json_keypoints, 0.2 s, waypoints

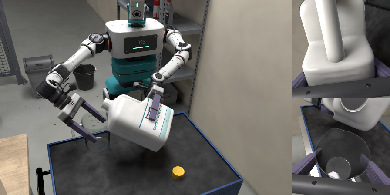R 618 -378 95, 38 64 -67, 86 -51 0, 115. L 738 -216 160, 81 -54 -23, -38 -18 -91, 117. Camera 1402 -528 791, -75 35 -56, 39 92 4
{"right": {"points": [572.3, -454.9, 174.7, 559.9, -343.8, 94.4, 676.0, -412.5, 94.6]}, "left": {"points": [640.6, -151.1, 187.4, 711.6, -228.8, 97.6, 763.8, -203.4, 222.1]}}

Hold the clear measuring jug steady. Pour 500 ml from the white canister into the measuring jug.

{"right": {"points": [571.0, -454.7, 174.7, 562.8, -346.1, 94.4, 670.5, -410.0, 94.6]}, "left": {"points": [639.6, -149.5, 197.4, 715.8, -222.0, 111.4, 759.7, -204.3, 229.7]}}
